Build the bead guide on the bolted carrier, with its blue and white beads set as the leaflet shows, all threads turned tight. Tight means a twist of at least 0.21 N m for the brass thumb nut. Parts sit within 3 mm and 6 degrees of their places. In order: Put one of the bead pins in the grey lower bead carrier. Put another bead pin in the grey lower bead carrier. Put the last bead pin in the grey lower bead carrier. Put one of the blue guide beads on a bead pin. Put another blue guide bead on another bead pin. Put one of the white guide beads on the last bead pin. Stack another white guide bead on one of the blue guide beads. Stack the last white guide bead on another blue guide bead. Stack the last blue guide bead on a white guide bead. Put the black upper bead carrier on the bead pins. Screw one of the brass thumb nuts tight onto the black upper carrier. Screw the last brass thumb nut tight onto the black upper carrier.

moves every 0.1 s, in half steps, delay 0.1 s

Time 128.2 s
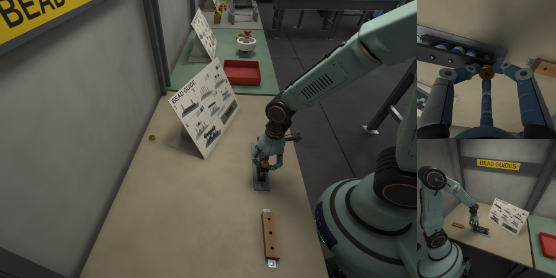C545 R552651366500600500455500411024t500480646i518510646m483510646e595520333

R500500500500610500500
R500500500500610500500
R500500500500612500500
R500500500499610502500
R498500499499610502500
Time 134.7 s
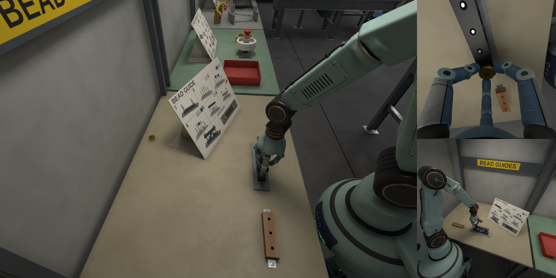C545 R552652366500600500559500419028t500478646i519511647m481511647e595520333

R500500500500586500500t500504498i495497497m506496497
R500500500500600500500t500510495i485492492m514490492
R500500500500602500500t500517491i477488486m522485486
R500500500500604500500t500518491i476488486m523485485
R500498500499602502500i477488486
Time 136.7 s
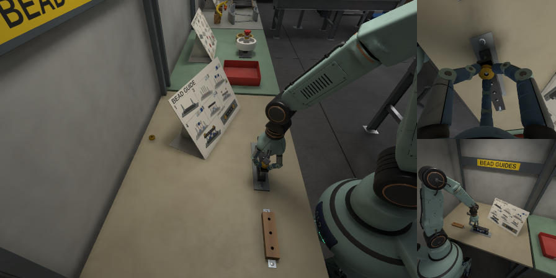C545 R552652366500600500444500583023t500480646i517509646m483510646e594520333

R500498500500562500500
R500498500500562500500
R500498500500560500500
R500498500502546501500
R498498499502530501500m518481486
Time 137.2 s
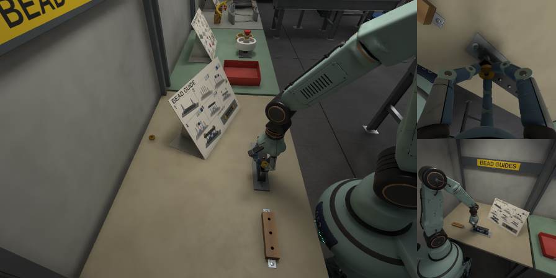C545 R552652366500600500496500600023t500480646i519507646m485512646e594520333

R498498499500524500500
R500498500500522500500i474495486m517478486
R503498500500522500500i474497487m517477486
R503498500500522500500
R503498500500522500500i473499487m516475486
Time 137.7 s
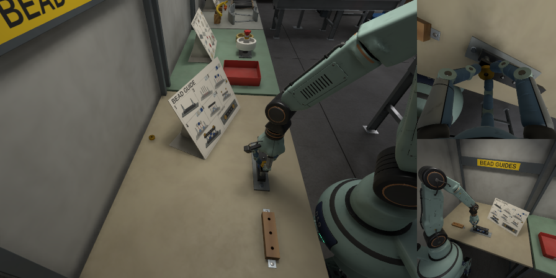C545 R552652366500600500517500599023t500480646i518505645m485514646e594520333

R503498500500522500500i473500487m515473485
R501498498499522502500
R501498498499522502500
R500498500500522500500i476494487m519480486
R501498498500522500500
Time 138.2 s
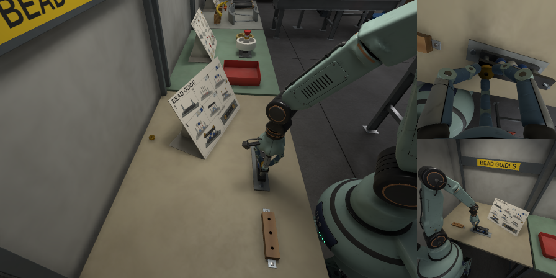C545 R552652366500600500535500594023t500480646i516511646m482507646e595520333

R500500500500492500500m520482486
hold
hold
Ri477492487m521483485
hold
R500500500500510500500t500520490i476490486m523483484
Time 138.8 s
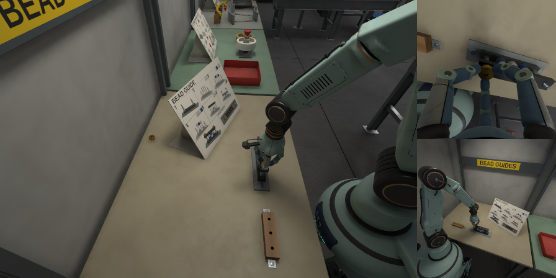C545 R552652366500600500533500594023t500480646i515511646m481507646e595520333

R500500500500524500500t500520489i475490485
R500500500500532500500i475490485m524482483
R500500500499536502500
R500500500499530502500
hold
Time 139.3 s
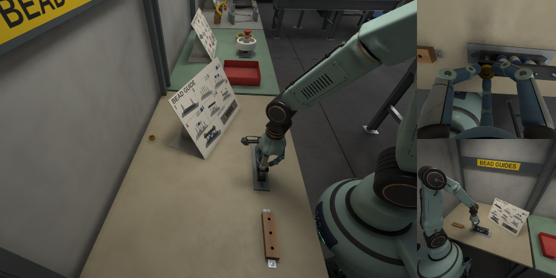C545 R552652366499600500554501584023t500480646i518508646m484510646e595520333

Ri471494484m521478483
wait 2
Rt500510495i485495493m512489493
Rt500499500i500499500m501500500
Rt500498500i502501500m498501500
Rt500497500i503503500m496501500
Rt500495500i504505500m494502500
